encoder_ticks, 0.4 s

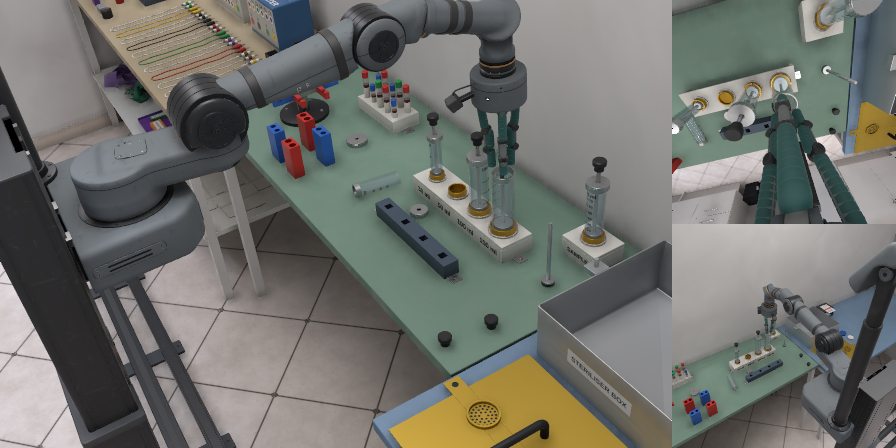R joints 12 -8 75 33 -24 83 -57, 742 -75 209, 3 -1 -100, 49 -87 2, 26. Torso joints 923. Base. Camera -49 -1088 1069, 31 73 -60, 87 -48 -13
2187,1959,2900,2422,1772,2996,1395,26,923,0,0,2048

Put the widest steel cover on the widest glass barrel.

2186,1960,2893,2422,1768,3003,1391,26,923,0,0,2048
